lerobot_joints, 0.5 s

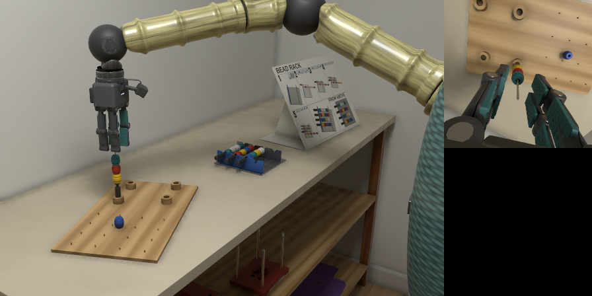R joints 116 8 62 68 -56 -79 35, 874 81 171, 0 1 -100, -26 97 1, 36. Torso joints 559. Base. Camera 97 914 541, 47 -82 -33, -87 -50 1
{"j1.pos": 116.0, "j2.pos": 8.3, "j3.pos": 61.6, "j4.pos": 67.8, "j5.pos": -56.1, "j6.pos": -79.3, "j7.pos": 34.6, "grip.pos": 32, "t1.pos": 559.0, "forward.pos": 0.0, "left.pos": 0.0, "turn_left.pos": 0.0}

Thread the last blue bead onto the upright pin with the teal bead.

{"j1.pos": 120.3, "j2.pos": 6.7, "j3.pos": 62.4, "j4.pos": 68.0, "j5.pos": -53.2, "j6.pos": -82.0, "j7.pos": 41.2, "grip.pos": 32, "t1.pos": 558.8, "forward.pos": 0.0, "left.pos": 0.0, "turn_left.pos": 0.0}
